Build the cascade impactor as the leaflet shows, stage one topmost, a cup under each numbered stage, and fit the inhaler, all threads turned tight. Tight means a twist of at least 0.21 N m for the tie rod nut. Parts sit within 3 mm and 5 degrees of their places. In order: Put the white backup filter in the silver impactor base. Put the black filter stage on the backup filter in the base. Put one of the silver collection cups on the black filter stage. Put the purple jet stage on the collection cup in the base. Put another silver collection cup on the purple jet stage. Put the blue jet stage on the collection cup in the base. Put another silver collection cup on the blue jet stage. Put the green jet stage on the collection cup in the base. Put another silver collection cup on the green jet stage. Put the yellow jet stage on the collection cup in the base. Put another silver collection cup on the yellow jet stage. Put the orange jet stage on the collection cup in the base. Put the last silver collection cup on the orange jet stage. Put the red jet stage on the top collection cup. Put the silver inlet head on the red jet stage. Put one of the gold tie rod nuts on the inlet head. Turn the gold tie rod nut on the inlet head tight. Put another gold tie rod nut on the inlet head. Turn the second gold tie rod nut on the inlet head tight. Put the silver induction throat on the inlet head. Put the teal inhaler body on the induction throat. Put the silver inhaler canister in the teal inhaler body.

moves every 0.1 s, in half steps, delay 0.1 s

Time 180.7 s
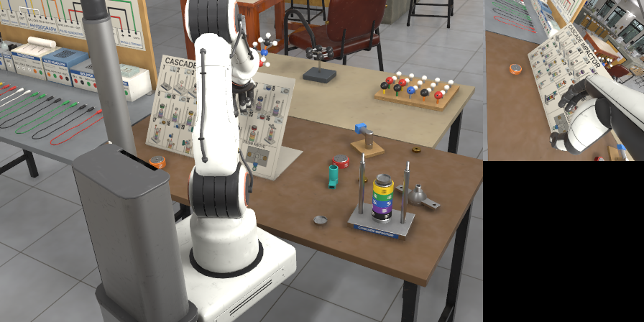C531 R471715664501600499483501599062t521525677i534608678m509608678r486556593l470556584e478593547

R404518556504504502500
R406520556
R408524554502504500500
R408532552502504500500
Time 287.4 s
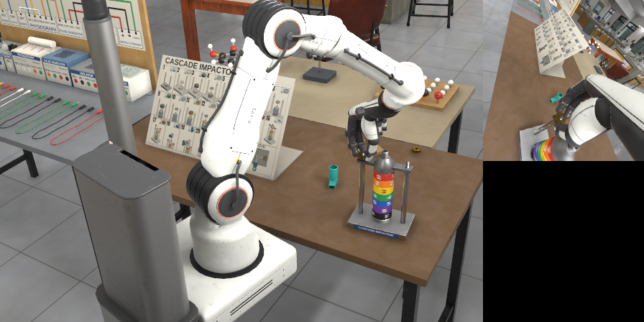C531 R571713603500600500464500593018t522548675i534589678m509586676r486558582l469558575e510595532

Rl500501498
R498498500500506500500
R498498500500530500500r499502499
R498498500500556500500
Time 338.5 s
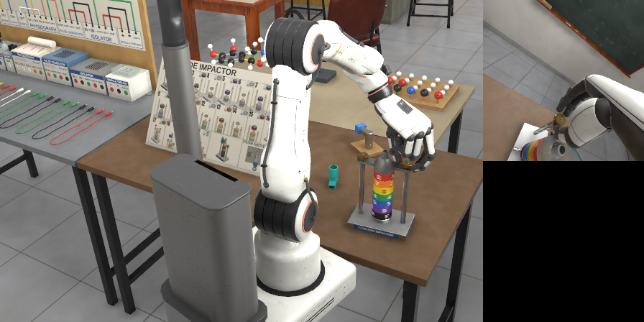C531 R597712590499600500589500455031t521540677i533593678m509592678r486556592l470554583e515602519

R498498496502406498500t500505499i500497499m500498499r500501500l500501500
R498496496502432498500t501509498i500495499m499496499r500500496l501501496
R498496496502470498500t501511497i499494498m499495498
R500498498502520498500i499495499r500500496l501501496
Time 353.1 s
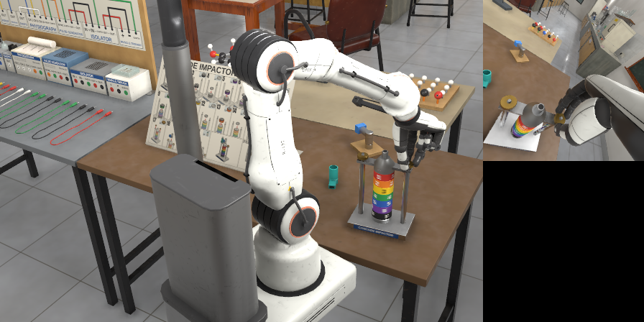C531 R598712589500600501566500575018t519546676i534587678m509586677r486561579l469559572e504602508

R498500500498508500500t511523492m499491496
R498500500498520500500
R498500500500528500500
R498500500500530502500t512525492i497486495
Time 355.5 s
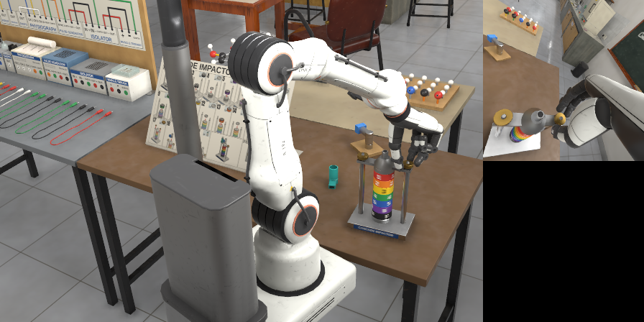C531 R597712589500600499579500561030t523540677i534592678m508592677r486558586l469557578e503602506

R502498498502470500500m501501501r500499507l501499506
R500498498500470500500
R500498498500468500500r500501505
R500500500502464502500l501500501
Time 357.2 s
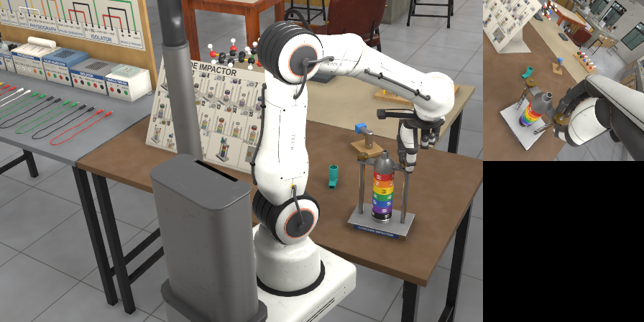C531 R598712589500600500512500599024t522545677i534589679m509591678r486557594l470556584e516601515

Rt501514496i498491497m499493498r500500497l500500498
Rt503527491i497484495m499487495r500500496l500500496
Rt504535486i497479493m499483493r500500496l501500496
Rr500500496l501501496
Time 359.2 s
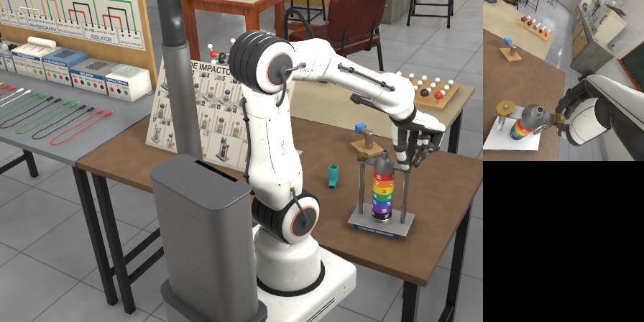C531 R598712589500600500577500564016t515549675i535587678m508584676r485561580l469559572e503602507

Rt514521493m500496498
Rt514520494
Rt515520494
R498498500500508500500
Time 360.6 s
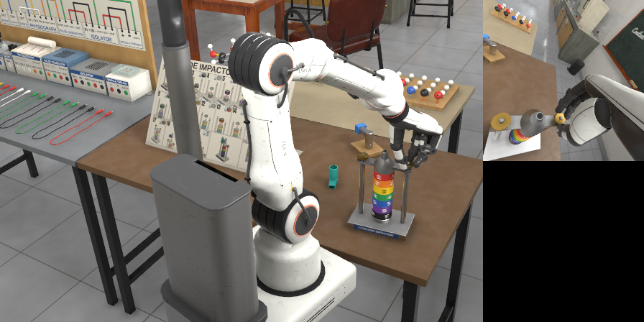C531 R597712589500600500586500551019t513547676i535588678m508586676r485561580l469559572e503602505

R506450506t501499500i500502500m500502500
R512462523t502495500i500505500m500506501r500499502l500499502
R517486543500502502500t504496501i499502500m500504501r500500505l501496504
R513508569500504502500t505492501i499506500m500508501r500498505l500498506
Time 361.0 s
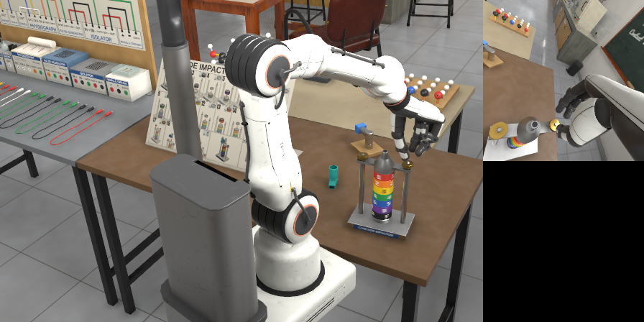C531 R599704593500600501586499550025t515544676i535591678m508590677r485560581l468559573e505602507

R504520588500504500500t505491501i499507500m501508501r500497509l502497506
R495526598500504500500m501508501l501499508
R491528600500504500500r500501505
R489528600502504498500r500500503
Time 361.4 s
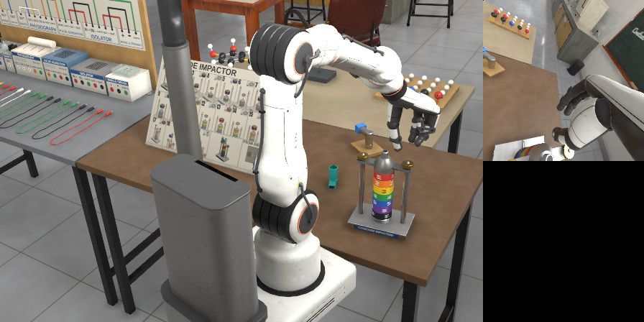C531 R600708613499600500588501547042t520535677i534598678m509598678r486557590l470555582e517602521

R489528600502504498500t501499500r500500503l501500502
R489528600r500499502
R489530602502502500500r500499502
R489530602502504498500
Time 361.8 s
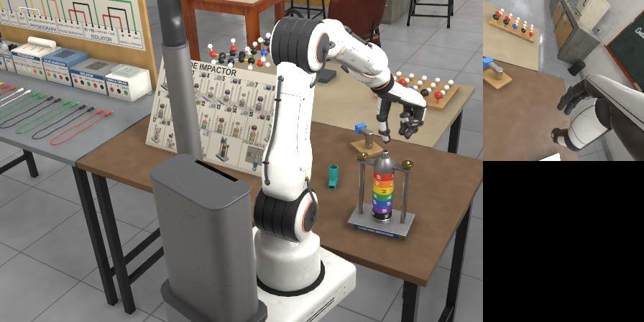C531 R598715635499600499589501545044t521534677i534599678m509599678r486558593l470555585e525606538

R491528598504504498500
R491528598504504498500
R489528598
R489530602502502500500
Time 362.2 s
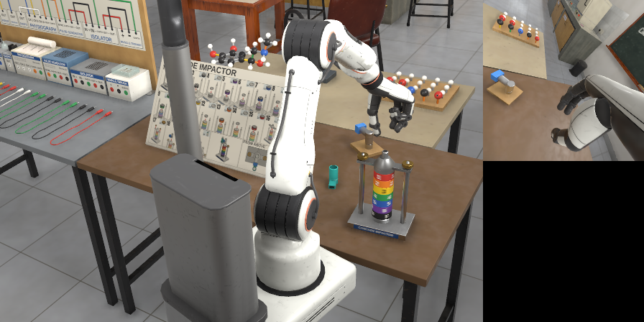C531 R596722657500600499591501542044t521534677i534599678m509599678r486557594l470555585e530615556

R489528600502504500500
R489528600502504498500
R489528600504504498500
R491530600504504498500
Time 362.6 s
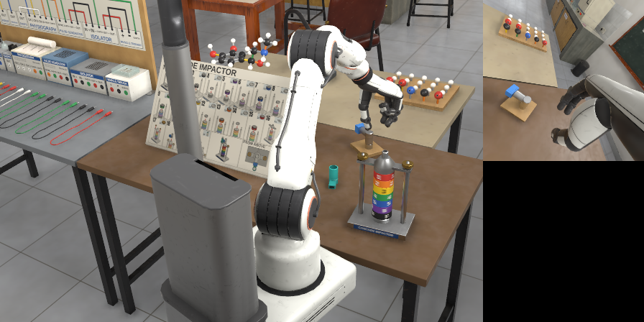C531 R594728680500600499592501539044t521534677i534599678m509599678r486557594l470555585e533629574

R492532596502504498500
R492536590502504500500
R493538576
R497538550504502498500
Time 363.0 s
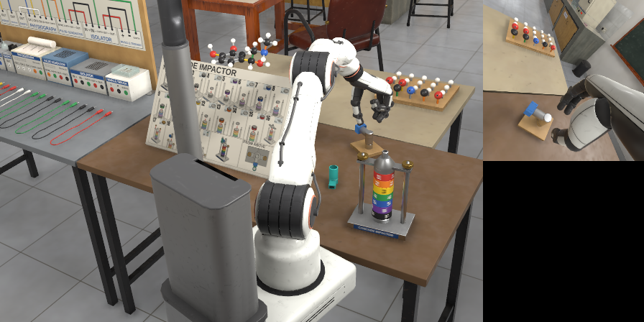C531 R592736700499600499593501536044t521534677i534599678m509599678r486557594l470555585e534650589

R499534522
R500520504
hold
hold
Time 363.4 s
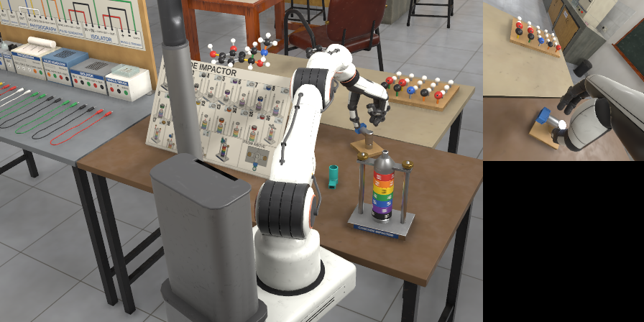C531 R592743706500600500594500535044t521534677i534599678m509599678r486557594l470555585e534656592

hold
hold
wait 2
R502496498
hold
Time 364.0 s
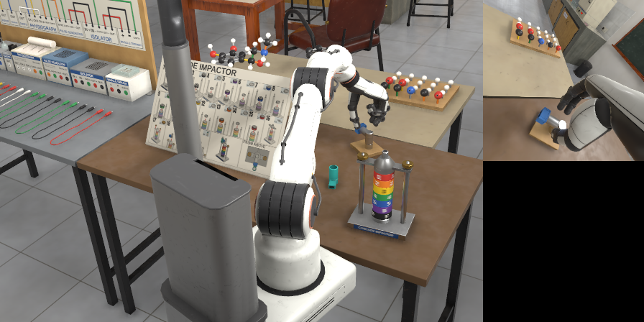C531 R592742706500600500593500536044t521534677i534599678m509599678r486557594l470555585e534655591

hold
hold
R500524496
R500548496t500503500i500496500m500497500
R500548496t500509500i500490500m500491500
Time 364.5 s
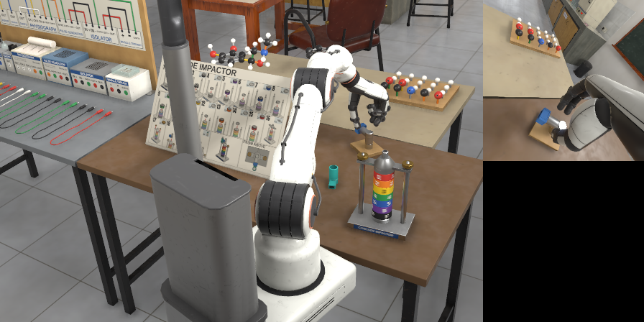C531 R592746705500600500593500535044t521534677i534599678m509599678r486557594l470555585e534658592

R500528496t500512500i500487500m500487500
Rt500512500i500486500m500487500
R500500498t500511500i500493500m500488500
Rt500500499i500498499m500499499
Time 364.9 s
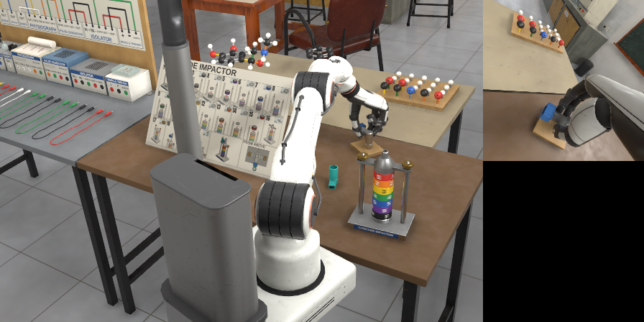C531 R592752705500600500593500536021t521544677i534586679m509587679r486557594l470555585e534659593

Rt501508497i499497498m499497497r500501498l500501498
Rt501514495i498493497m499495496r500500496l501500496
Rt502518494i498491497m499492496r500500496l501501496
Rr500500496l501501496
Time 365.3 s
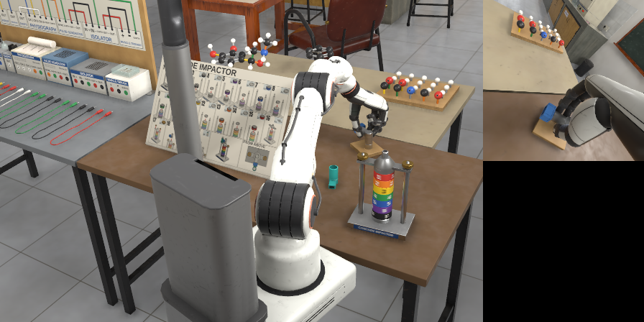C531 R592752706500600500593500536020t521545676i534585678m509587678r486557591l470555582e534659593

Ri499490497m500491497r500500496l501501496
Rr500501496
Rr500501496l500501497
R498484496r500501496l500501497
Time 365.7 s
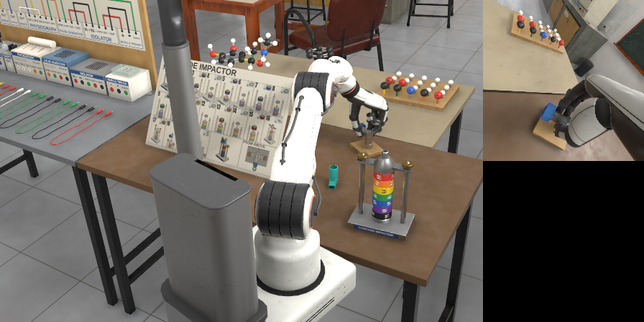C531 R592752706500600500593500536019t522545676i534585678m510586678r486557586l470557578e534659593

R498460498
R499444492500496500500i498491497r500501496l500501497
R499448478500486500500
R498454464500476500500
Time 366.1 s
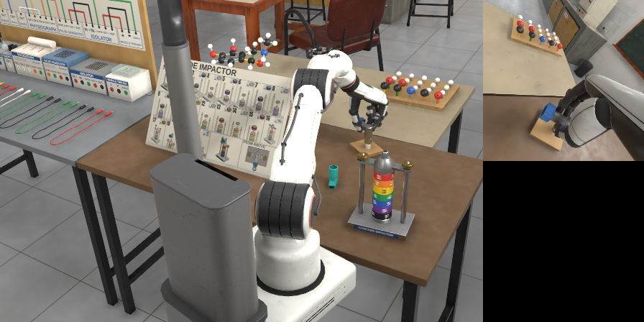C531 R592744705500600500593500538019t522545676i534585678m510586678r486558582l470558574e534651590

R497458452500468502500r499502498l500501498
R496462444500464502500
R496464438500464502500
R494462433502462502500
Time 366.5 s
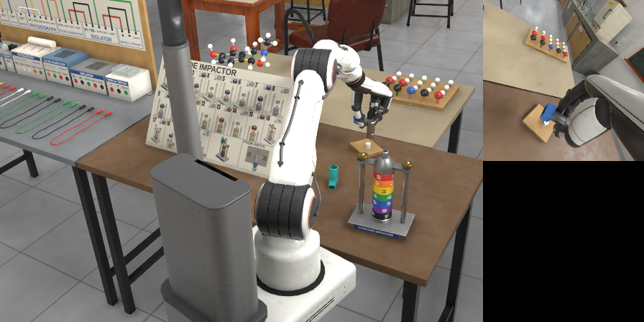C531 R591736694500600500580500560019t522545676i534585678m510586678r486560580l469559572e534633577

R497462430500462502500
R497462432500464502500
R494466435500466502500
R496468436500468502500
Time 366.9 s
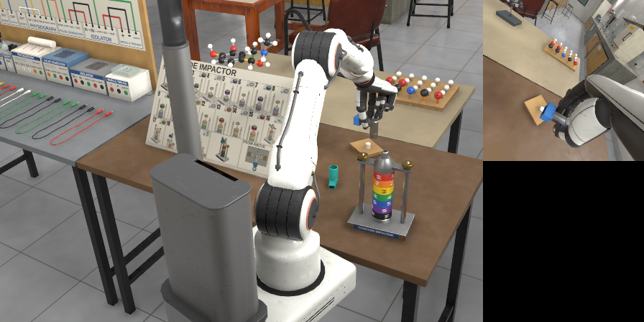C531 R590728680501600501560499580019t522545676i534585678m510586678r486560580l469559572e534620562

R496468438498468504500
R496468438498468504500
R496470438498468504500
R496468436500466502500
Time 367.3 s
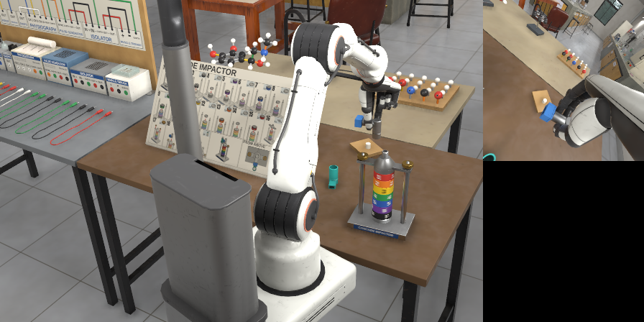C531 R588722667500600500539500592019t522545676i534585678m510586678r486560580l469559572e533613551

R494466435500464504500
R495466431498464504500
R495464429500462504500
R493464427500462504500
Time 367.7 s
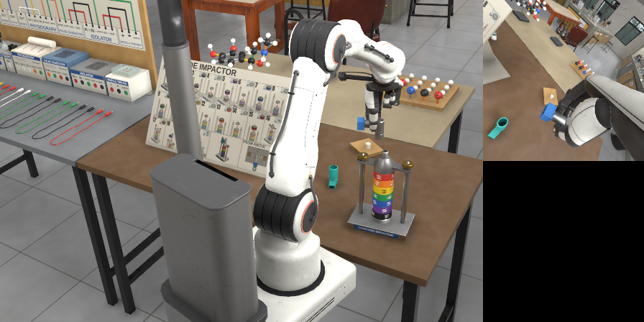C531 R587715652501600500513500599019t522545676i534585678m510586678r486560580l469559572e532608541

R493464427498462504500
R493464427498462504500
R495462427498462502500
R495462427496460502500
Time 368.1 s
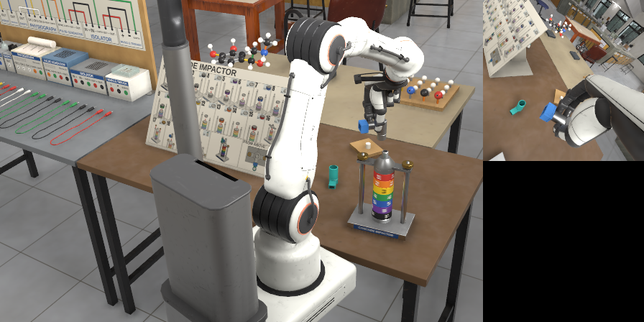C531 R586708637501600501485499599019t522545676i534585678m510586678r486560580l469559572e530605532

R495464427496460504500
R495464427496460504500
R493464427496462504500
R493464427496462504500
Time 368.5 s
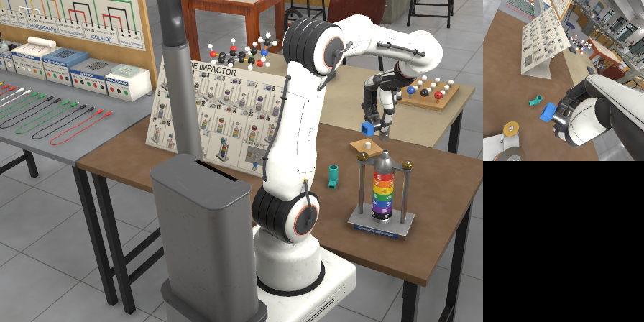C531 R584700621501600501456500590019t522545676i534585678m510586678r486560580l469559572e528604528

R495464429496462504500
R496466434496462504500
R496470436496460504500
R494472437496460504500
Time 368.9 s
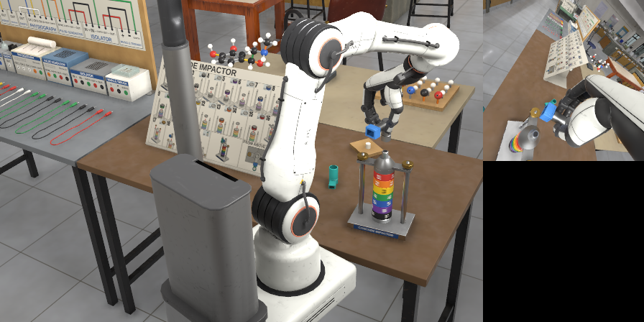C531 R583692604501600501430500571019t522545676i534585678m510586678r486560580l469559572e528604525

R496476444494462502500
R495482452494464502500
R497496462494470504500
R500512474496482504500
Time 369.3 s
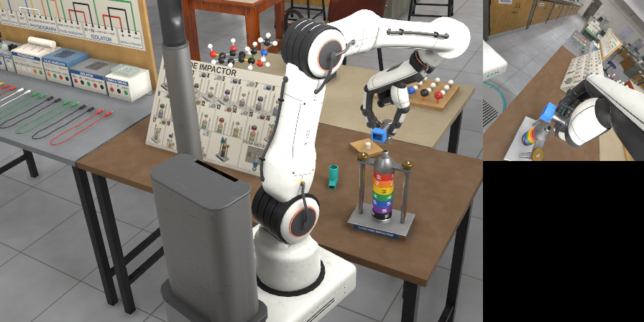C531 R582689595501600500415501552019t522545676i534585678m510586678r486560580l469559572e529604525

R501518488
hold
R498500498
R498498498
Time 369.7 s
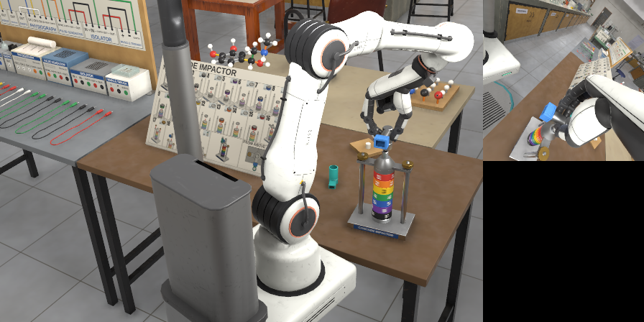C531 R582692592500600499412501548019t522545676i534585678m510586678r486560580l469559572e530604526

hold
hold
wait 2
R498500500
hold
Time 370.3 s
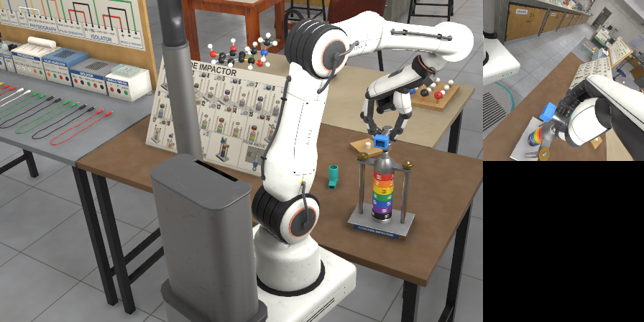C531 R582692592500600498412501548019t522545676i534585678m510586678r486560580l469559572e530604526

hold
hold
R498502498
R496508498
R498514500
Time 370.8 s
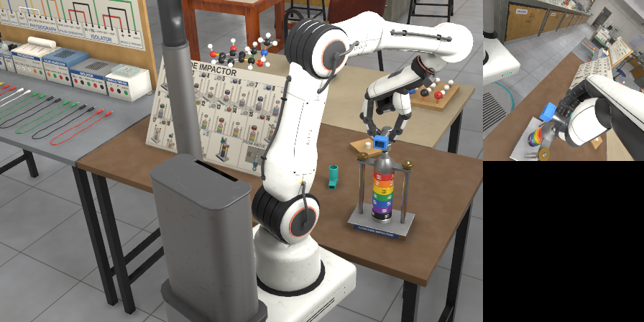C531 R581693592500600498412501548019t522545676i534585678m510586678r486560580l469559572e530604526

R498514500
R498508498
hold
hold
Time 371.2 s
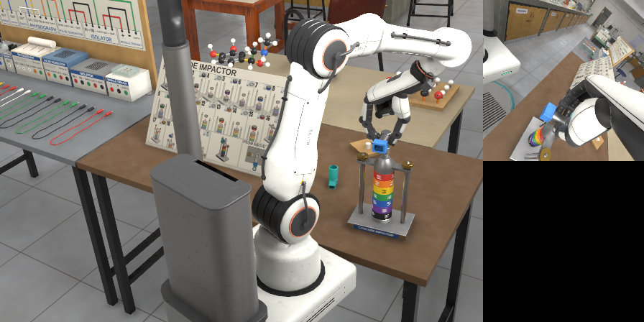C531 R581695593500600499412501548019t522545676i534585678m510586678r486560580l469559572e530604526

hold
R500506498500500498500
R500514498
R500516498
R500514498t501516496m499491496r500501499
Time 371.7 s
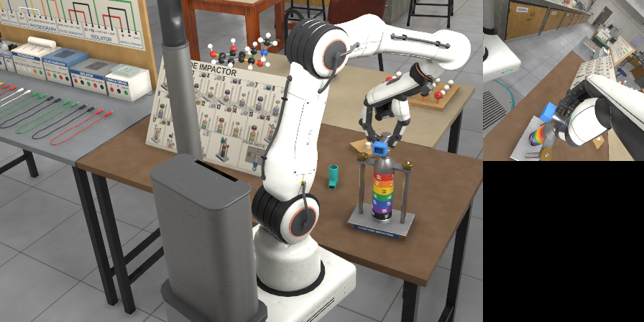C531 R581698593500600498412501548019t522545676i534585678m510586678r486560580l469559572e531604526

hold
hold
hold
R500500498t501513497i499494498m499494497
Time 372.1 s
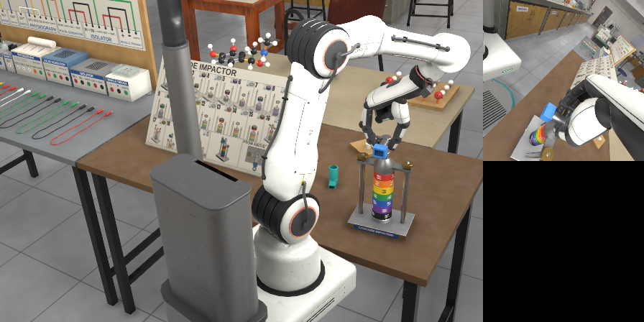C531 R581699593501600499412501548020t521544676i534585678m509586678r486561579l469559572e531605526

Rt500504499i500498499m500498499
Rt500499500i500501500m500501500
Rt500499500i500501500m500501500
Rt500498500i500502500m500502500
R498500498t500498500i500502500m500502500
Rt500494500i500507500m500507500r500499502l500499502
Ri500508500m500507500
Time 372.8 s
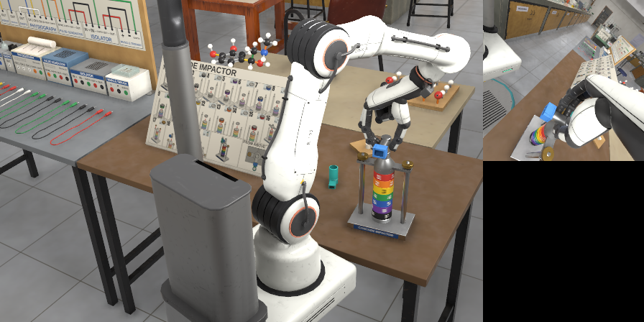C531 R581699592501600498412501548027t521541676i534589678m509590678r486560579l469559572e531604526

Rt500497500r500497509l500499506
Rr500498506l501497509
R500494498
R500472498r500498505l501500504
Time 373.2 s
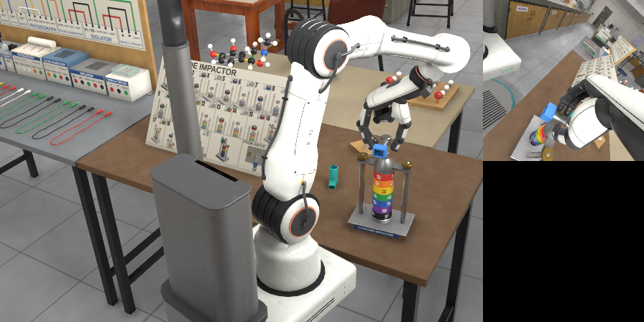C531 R581699592501600498412501548036t521538676i534595678m509595678r486558587l469556581e531604526

R498452502t500497500i500503500m500503500l501500503
R493450520500502500500t500495500i500505500m500505500
R485466543500504500500r500500502
R475488567500506500500r500501502l500499501
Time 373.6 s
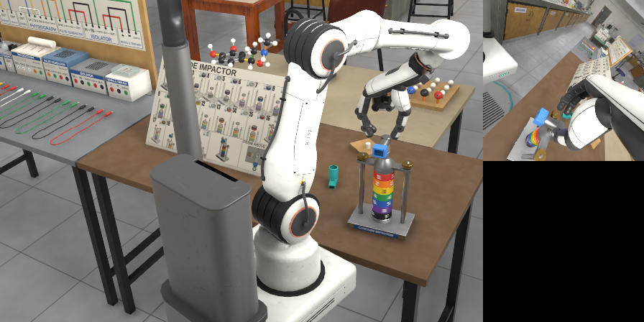C531 R580689597501600499413501550045t521533676i534600678m509600678r486556592l470556584e529604526

R468510582500506500500
R466534588502506500500r500501502
R466554584504508500500
R469564576504508500500l501500500
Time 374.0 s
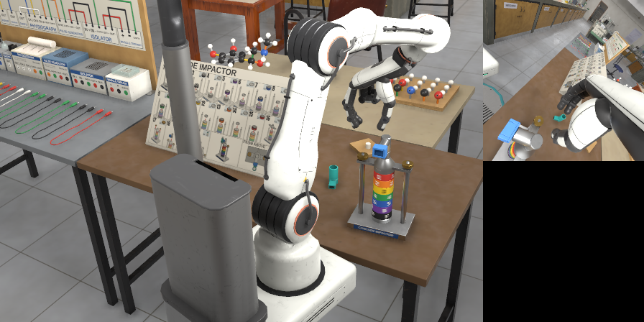C531 R573696616500600497416502554046t521533676i534600678m509600678r486557594l469555584e532606534

R469568572504506500500
R469570570506506498500
R470572566506508498500
R470574566506508498500
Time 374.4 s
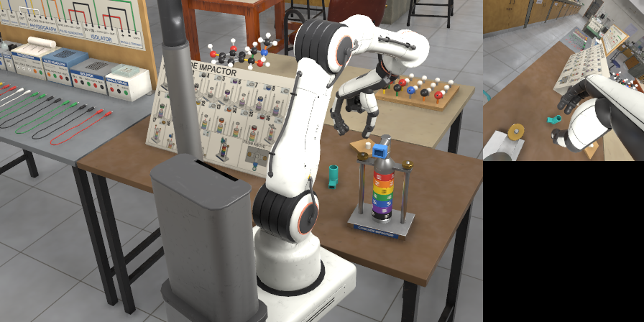C531 R566712632500600497419501558046t521533676i534600678m509600678r486557594l470555584e536610543

R471574566506506498500
R470578566504506498500
R472580562504506500500
R474582554506508500500
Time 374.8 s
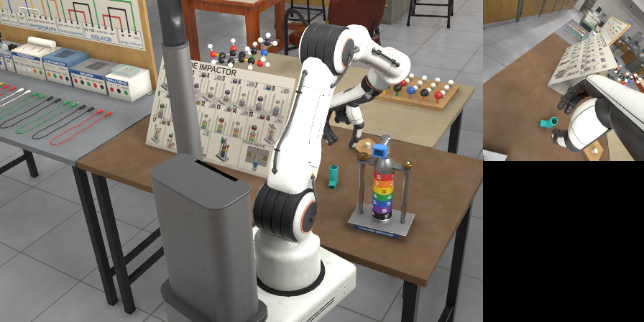C531 R560729647500600497421501562046t521533676i534600678m509600678r486557594l470555584e539617555

R479582547506508498500
R486576529
R495560512
R500532500
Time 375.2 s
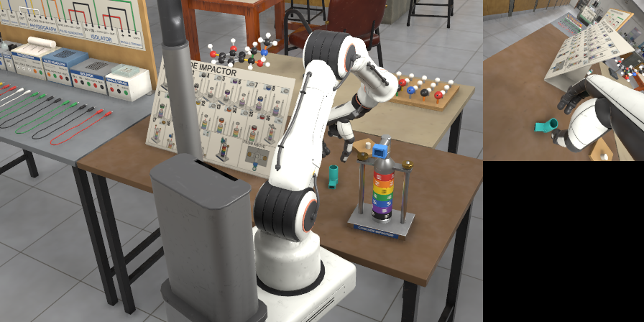C531 R557745654500600498423501564046t521533676i534600678m509600678r486557594l470555584e541624564

R500510496
hold
hold
R500526498
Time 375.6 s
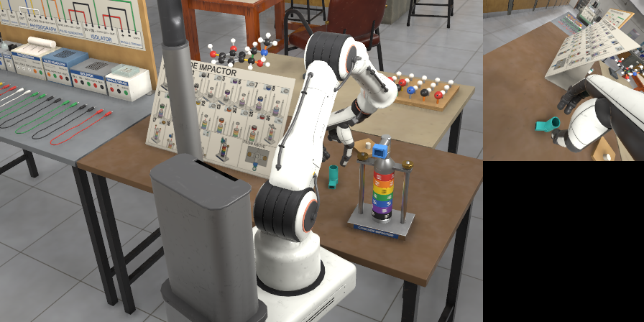C531 R557746654500600500424500564046t521533676i534600678m509600678r486557594l470555584e542624564

R500548500500502500500t500502500i500497500m500497500
R498546498t500508500i500491500m500491500
R498526498t500511500i500488500m500488500
R500510496t500511500i500488500m500488500
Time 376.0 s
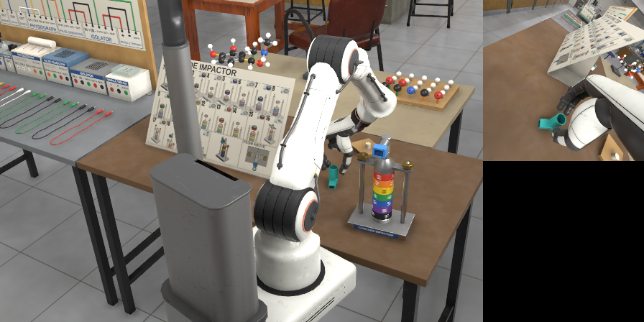C531 R557755655500600499424500565032t521539676i534593678m509593678r486557594l470555584e543627567

Rt500510500i500487500m500488500
Rt500510500i500494500m500495500
Rt500501499i499499499m500499499
Rt501505497i499499498m499499497r500501498l500501498
